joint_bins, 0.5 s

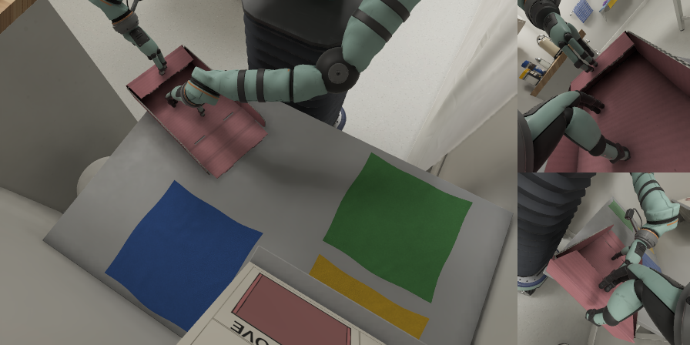R joints 4 50 -8 110 103 -93 -27, 346 -300 866, -2 -9 -100, 26 96 -9, 42, tips 13 13 104, 18 65 106, 3 70 106. L joints 53 1 -63 62 77 -57 -14, 400 -164 814, 1 -1 -100, -7 100 -1, 75, tips 15 3 104, 18 -86 105, 4 -84 105. Torso joints 315. Base. Camera 718 282 1598, -30 -21 -93, -51 86 -3

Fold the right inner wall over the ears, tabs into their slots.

115 120 146 112 154 138 89 123 128 128 128 128 128 128 128 125 127 128 128 128 127 128 128 128 235 128 128 128 128 128 128 127 126 128 128 128 128 128
